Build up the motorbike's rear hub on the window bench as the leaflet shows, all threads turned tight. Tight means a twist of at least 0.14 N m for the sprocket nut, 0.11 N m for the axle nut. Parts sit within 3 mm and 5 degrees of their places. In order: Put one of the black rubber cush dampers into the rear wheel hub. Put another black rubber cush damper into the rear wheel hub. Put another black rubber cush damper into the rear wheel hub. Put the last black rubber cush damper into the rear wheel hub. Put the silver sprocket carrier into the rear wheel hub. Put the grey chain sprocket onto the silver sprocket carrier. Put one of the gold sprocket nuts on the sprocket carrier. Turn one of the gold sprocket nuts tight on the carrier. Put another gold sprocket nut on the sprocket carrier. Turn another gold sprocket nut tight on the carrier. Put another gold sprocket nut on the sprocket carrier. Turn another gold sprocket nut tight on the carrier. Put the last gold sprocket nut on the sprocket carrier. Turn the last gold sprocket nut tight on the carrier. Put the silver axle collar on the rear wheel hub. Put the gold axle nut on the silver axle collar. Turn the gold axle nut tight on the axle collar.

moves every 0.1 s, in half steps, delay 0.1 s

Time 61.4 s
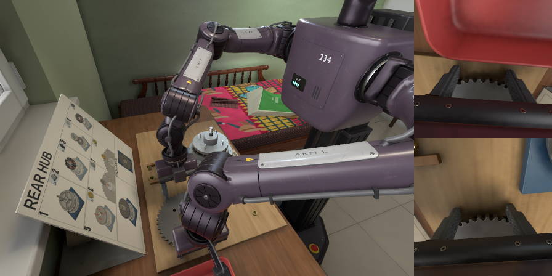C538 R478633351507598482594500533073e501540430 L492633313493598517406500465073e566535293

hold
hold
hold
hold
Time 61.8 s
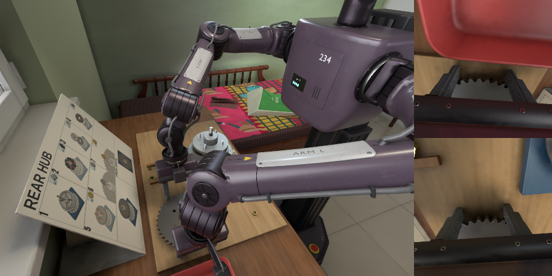C538 R478634352506598483594500533061e501540430 L492634312494598516407500464067e566535293

hold
hold
hold
R513494478492498497500 L494494531508504503504
hold
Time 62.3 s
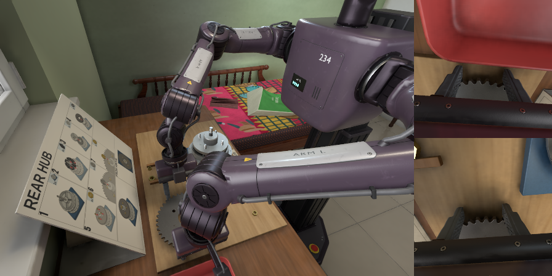C538 R478634352506598483594500533060e501540430 L492634312494598517407500464064e566535293

L493494529506506503500
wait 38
R513492478 L492492529
R513482478 L492480529
R513466478 L493466529
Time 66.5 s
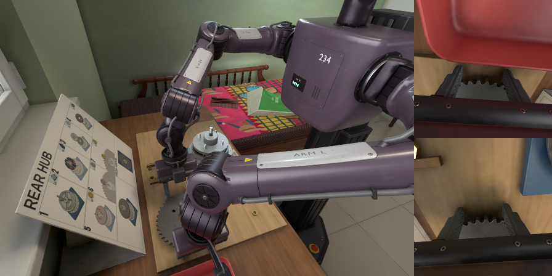C538 R478634352506598483594500533060e501540430 L492634312494598517407500464064e566535293

R513446478 L493446529
R513430478 L494432531
R513414478 L494416531
R513402478 L493402529
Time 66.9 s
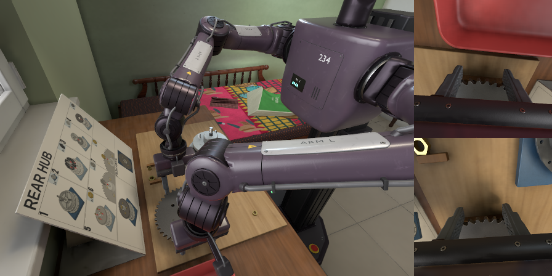C538 R478623352506598483594500533060e502533432 L492623312494598517407500464064e568529293

R514396480 L494396531e501456512
R516394486 L496396537e500454516
R521402504 L501402554
R527412527 L506412578e502460516
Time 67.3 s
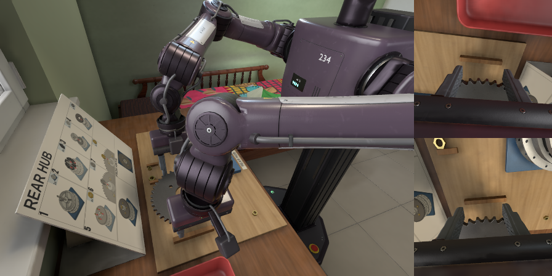C538 R478603353506598483594500533060e503522436 L492603314494598517407500464064e571520294

R533438552e493460571 L513438603e500462516
R539464572e493466590 L519464623e496480513
R542482579e494486595 L522480630e489496509
R542486577e496500595 L522486628e483498512
